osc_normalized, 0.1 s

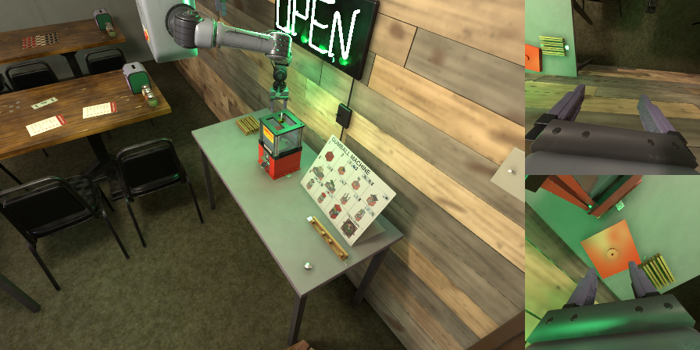R 481 -117 951, -1 0 -100, -93 36 1, 56. L 395 506 1293, 0 0 -100, 0 100 0, 94. Base. Camera -184 -1399 1854, 29 66 -70, 91 -41 0

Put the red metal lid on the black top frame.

[0.022, 0.040, -0.145, 0.005, 0.004, 0.102, -0.20, 0.000, 0.000, 0.000, 0.000, 0.000, 0.000, -1.00, 0.000, 0.000, 0.000]
